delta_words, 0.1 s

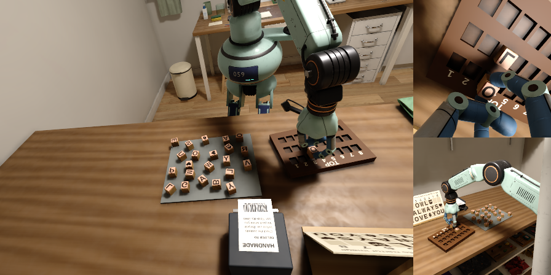R 211 481 406, 1 100 3, 99 -2 17, 29, tips 0 28 103, 18 9 147, -17 9 146. Camera 1356, -12 68 72, 98 17 0

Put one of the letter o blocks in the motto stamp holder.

R down 8 tipaway 0 close 15t500500499i489499496m511499496
